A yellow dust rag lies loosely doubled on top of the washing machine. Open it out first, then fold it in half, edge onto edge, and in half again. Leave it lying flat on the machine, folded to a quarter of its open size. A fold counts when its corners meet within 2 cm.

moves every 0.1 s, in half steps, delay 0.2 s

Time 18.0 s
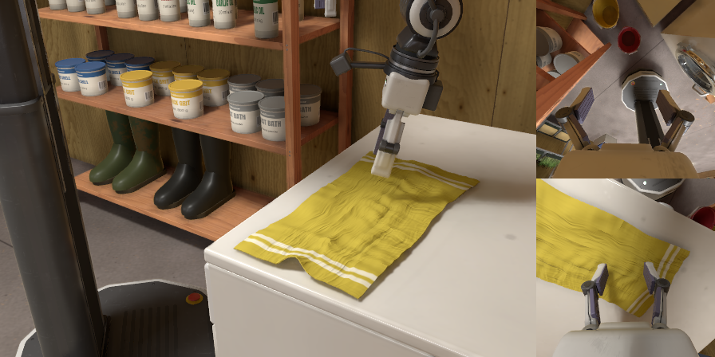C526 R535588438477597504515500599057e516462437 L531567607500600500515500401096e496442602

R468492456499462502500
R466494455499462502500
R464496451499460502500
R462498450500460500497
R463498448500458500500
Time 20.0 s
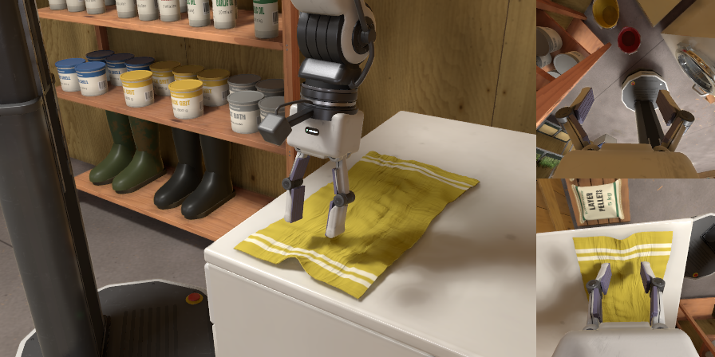C526 R508589400487598485423500564048e490462397 L531567607500600500515500401096e496442603

hold
R495508497
R495520493
R495530493
R496534495
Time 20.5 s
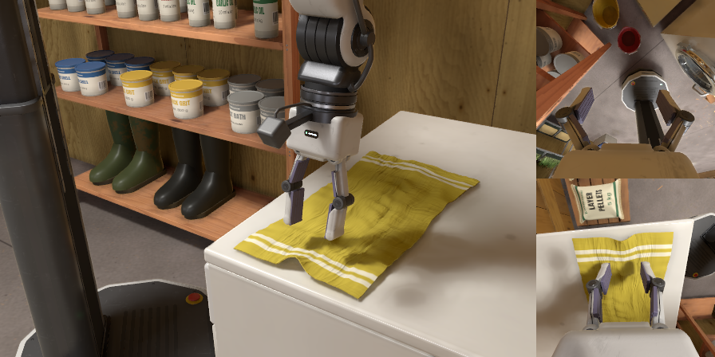C526 R508591399487598485423500564048e491463398 L531567607500600500515500401096e496442602

R494530499
R495522501
R496510502
hold
hold
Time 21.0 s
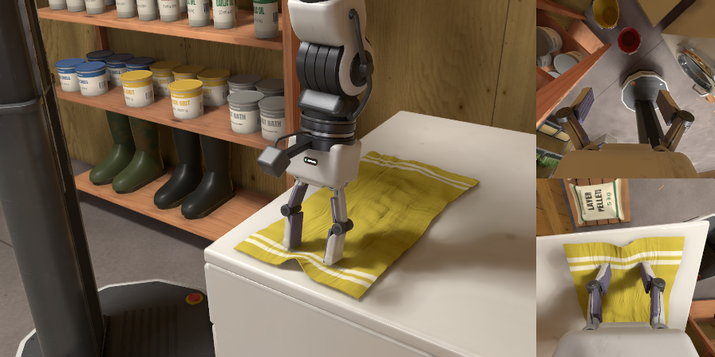C526 R508597398487598485423500564048e495467402 L531567608500600500515500401096e496442602

R497504501
hold
R490506497500500500506
R478506490500502500500
R466508483500504500510
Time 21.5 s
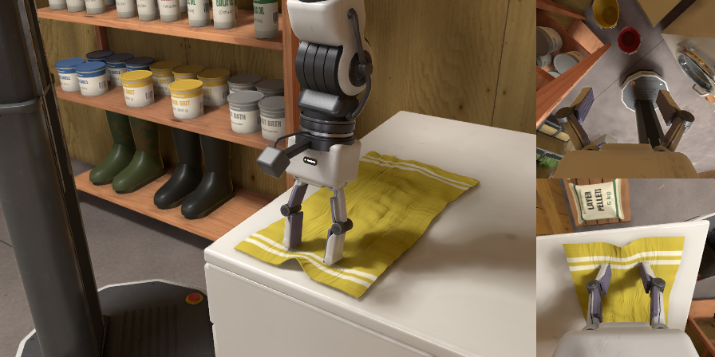C526 R507597398488598485423500564050e495468401 L531567608500600500515500401096e496442602

R459506479499506502500
R457504478499506502500
R459504479499506502500
R459504479499506502500
R464504479499506502500
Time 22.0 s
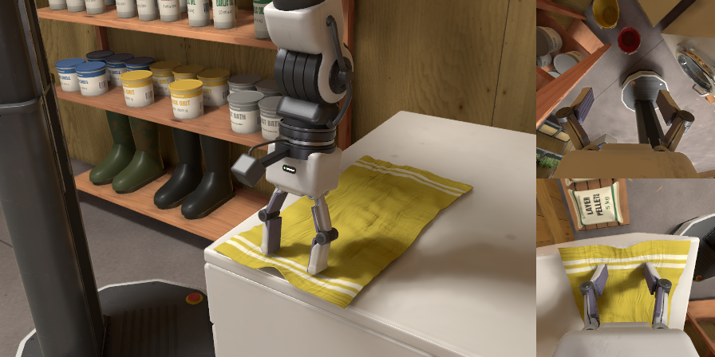C526 R500598394487598485426500567060e487469394 L531567607500600500515500401096e496442602

R470504485
R482504492
hold
hold
hold
